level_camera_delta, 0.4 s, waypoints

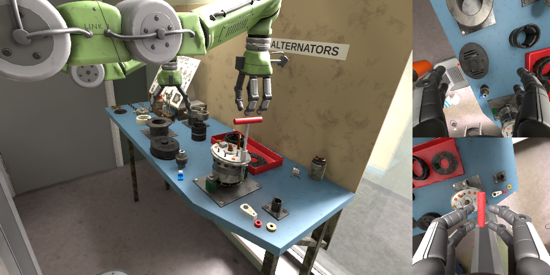R 129 201 619, 0 100 0, 31 0 -95, 24, tips 19 -20 147, 18 20 146, -18 20 147, -18 -20 147. L -132 306 908, 0 100 0, 96 0 26, 126, tips 18 73 147, 18 -74 147, -18 -74 147, -18 74 147. Base. Camera 500, 2 43 90, 100 -4 0

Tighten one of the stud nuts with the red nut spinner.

R499521500500500500499t500500500i500499500m500500500r500500500 L500500500501500499500t500500500i500500500m500500501r500500500 B501500500
